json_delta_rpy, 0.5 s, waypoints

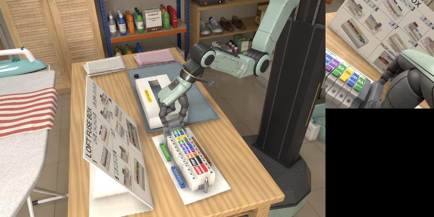R 707 -10 97, -1 0 -100, 95 -30 -1, 22, tips 19 28 148, 20 85 150, 8 54 75, -13 52 67. Base. Camera 1196 627 735, -46 -66 -59, -80 60 -5

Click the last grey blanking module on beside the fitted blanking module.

{"arm": {"position": {"x": 2.0, "y": 6.0, "z": -16.0}, "rotation": {"roll": -0.1, "pitch": -0.1, "yaw": -0.1}, "grip": 0.06, "thumb": {"thumb_x": 5.0, "thumb_y": 35.0, "thumb_z": -12.0}, "index": {"index_x": 5.4, "index_y": -33.7, "index_z": -11.1}, "middle": {"middle_x": 0.0, "middle_y": 0.0, "middle_z": -0.1}, "ring": {"ring_x": 0.0, "ring_y": -0.7, "ring_z": 0.5}}, "base": {"forward": 0.0, "left": 0.1, "turn_left": 0.0}}
